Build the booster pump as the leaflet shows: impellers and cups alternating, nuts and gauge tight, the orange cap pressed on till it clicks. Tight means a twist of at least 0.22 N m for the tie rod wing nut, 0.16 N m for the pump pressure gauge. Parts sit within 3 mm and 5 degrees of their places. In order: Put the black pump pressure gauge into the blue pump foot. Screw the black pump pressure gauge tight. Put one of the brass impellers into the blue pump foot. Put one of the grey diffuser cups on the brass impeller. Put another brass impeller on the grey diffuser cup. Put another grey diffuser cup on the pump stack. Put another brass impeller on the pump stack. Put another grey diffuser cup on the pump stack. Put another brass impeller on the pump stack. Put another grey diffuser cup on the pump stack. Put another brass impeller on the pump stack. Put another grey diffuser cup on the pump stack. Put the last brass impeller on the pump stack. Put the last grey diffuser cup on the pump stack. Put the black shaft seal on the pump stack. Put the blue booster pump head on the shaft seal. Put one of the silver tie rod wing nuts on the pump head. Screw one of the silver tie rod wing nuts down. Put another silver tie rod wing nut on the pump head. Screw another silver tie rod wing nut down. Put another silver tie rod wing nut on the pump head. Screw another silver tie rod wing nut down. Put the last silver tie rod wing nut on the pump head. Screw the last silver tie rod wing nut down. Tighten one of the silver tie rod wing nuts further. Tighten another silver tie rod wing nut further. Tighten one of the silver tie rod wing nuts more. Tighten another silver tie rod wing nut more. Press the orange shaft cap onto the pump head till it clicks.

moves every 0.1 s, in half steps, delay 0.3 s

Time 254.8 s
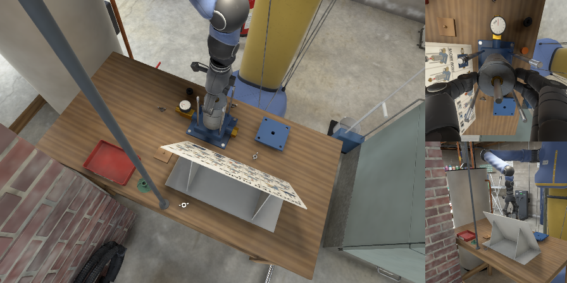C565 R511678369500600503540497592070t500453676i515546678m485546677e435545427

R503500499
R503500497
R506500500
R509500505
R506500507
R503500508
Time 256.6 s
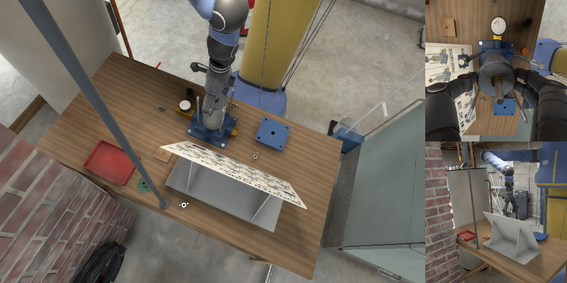C565 R511678368500600503540497592070t500453676i515546678m485546677e435546427

R502496501500500500500
hold
R504498501
hold
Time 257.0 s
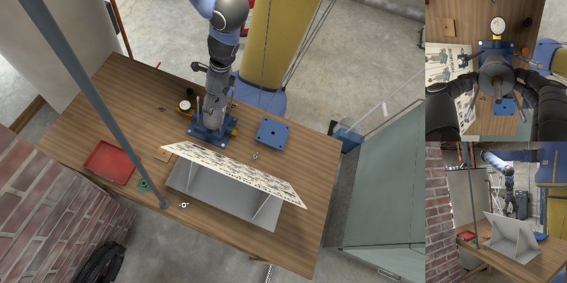C565 R511678369499600503540497592070t500453676i515546678m485546677e435546427

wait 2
Rt500510499i500492499m500491499
Rt500502500i500499500m500498500
Rt500499501i500501501m500501501
Rt500498501i500503501m500503501
Rt500497500i500503500m500503500
Rt500494500i500506500m500506500
Rt500491500i500508500m500508500
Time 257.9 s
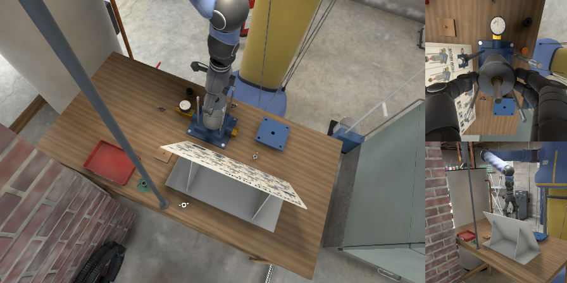C565 R511678369500600503540497592073t500451676i515547678m485547678e435545427

Rt500493500
hold
hold
hold
